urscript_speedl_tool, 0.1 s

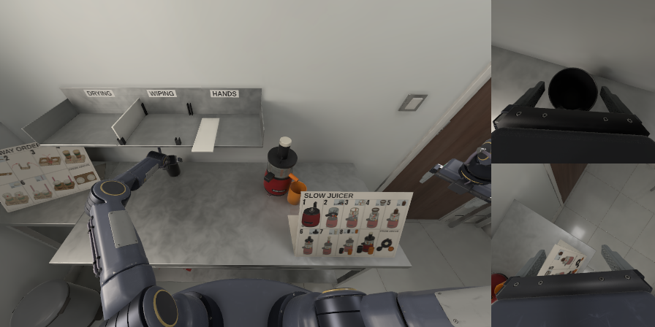R 644 474 334, 29 93 21, 59 0 -81, 110. L -433 731 717, -14 74 66, 98 0 21, 110. Base. Head 0 46. Camera 1603, 0 72 69, 100 0 0

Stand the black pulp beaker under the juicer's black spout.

speedl(in_tool([0.000, 0.000, 0.000, 0.00, 0.00, 0.00]), a=5) # right
rq_move(0) # right
speedl(in_tool([0.000, 0.000, 0.000, 0.00, 0.00, 0.00]), a=5) # left
rq_move(0) # left
set_base([0.000, 0.000, 0.00])
set_head([0.00, 0.00])
